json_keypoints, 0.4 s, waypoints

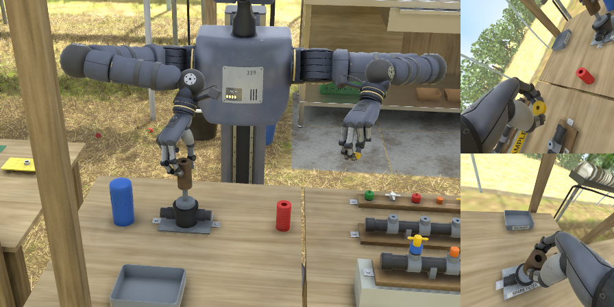R 483 -138 174, 20 24 -95, 77 -64 0, 30, tips 15 24 124, 24 68 125, 6 70 125, -10 41 57, -21 40 52. L 459 293 217, 28 5 -96, -77 60 -19, 23, tips 13 -28 124, 24 -66 125, 5 -67 125, -10 -43 56, -22 -42 51. Base. Camera 1762 42 930, -87 -4 -49, -5 100 0
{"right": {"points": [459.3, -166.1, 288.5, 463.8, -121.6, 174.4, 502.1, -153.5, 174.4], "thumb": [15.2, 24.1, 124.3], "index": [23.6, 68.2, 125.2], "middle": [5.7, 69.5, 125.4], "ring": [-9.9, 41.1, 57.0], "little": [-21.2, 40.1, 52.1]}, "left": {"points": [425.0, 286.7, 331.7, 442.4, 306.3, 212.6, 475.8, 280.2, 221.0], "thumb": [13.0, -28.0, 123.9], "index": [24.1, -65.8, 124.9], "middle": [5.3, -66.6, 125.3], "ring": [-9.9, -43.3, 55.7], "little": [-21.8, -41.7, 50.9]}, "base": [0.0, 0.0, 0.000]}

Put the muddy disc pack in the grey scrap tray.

{"right": {"points": [470.6, -168.2, 355.3, 481.5, -128.7, 241.2, 507.9, -151.3, 241.2], "thumb": [17.4, 46.9, 118.2], "index": [22.8, 57.2, 122.4], "middle": [5.5, 57.4, 121.4], "ring": [-10.3, 42.5, 55.8], "little": [-21.4, 41.5, 50.7]}, "left": {"points": [425.0, 286.7, 331.6, 448.0, 301.9, 213.9, 470.1, 284.6, 219.5], "thumb": [15.5, -48.9, 117.2], "index": [22.0, -55.8, 122.0], "middle": [5.4, -56.7, 121.7], "ring": [-10.3, -42.7, 55.7], "little": [-21.1, -40.9, 51.7]}, "base": [-0.1, 0.0, 0.000]}
